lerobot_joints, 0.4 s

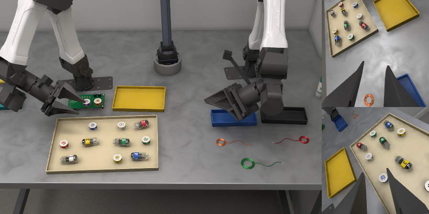R joints -45 4 135 74 40 67, 274 -292 104, 28 79 -54, 85 -47 -25, 39. L joints 11 7 120 49 39 55, 295 98 111, -11 -77 -62, -72 50 -49, 39. Camera 1167 -111 955, -71 5 -70, 9 100 -2
{"right_j1.pos": -44.6, "right_j2.pos": 4.4, "right_j3.pos": 134.7, "right_j4.pos": 74.3, "right_j5.pos": 40.4, "right_j6.pos": 66.5, "right_grip.pos": 52, "left_j1.pos": 10.5, "left_j2.pos": 7.4, "left_j3.pos": 120.2, "left_j4.pos": 49.2, "left_j5.pos": 38.7, "left_j6.pos": 55.3, "left_grip.pos": 52}

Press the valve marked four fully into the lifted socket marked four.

{"right_j1.pos": -37.2, "right_j2.pos": 7.1, "right_j3.pos": 126.6, "right_j4.pos": 75.0, "right_j5.pos": 49.9, "right_j6.pos": 59.5, "right_grip.pos": 52, "left_j1.pos": 21.4, "left_j2.pos": 17.4, "left_j3.pos": 101.0, "left_j4.pos": 51.4, "left_j5.pos": 48.2, "left_j6.pos": 31.1, "left_grip.pos": 52}
